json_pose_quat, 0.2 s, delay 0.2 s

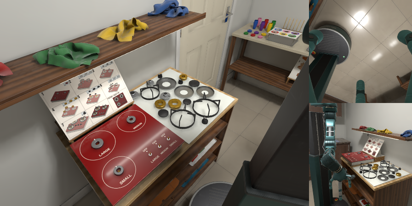R 459 -327 178, 0 0 -100, -35 -94 0, 135, tips 0 -77 153, 66 38 152, -66 38 152. Base. Camera -458 290 834, 70 23 -67, 26 -96 -6
{"arm": {"position": [0.459, -0.327, 0.178], "rotation": [0.000, -0.984, 0.178, -0.001], "gripper": 0.135, "thumb": [0.000, -0.077, 0.153], "index": [0.066, 0.038, 0.152], "middle": [-0.066, 0.038, 0.152]}, "base": [0.000, 0.000, 0.000]}

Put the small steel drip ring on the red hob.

{"arm": {"position": [0.458, -0.327, 0.179], "rotation": [0.000, -0.984, 0.178, -0.002], "gripper": 0.136, "thumb": [0.000, -0.077, 0.152]}, "base": [0.021, 0.002, 0.245]}
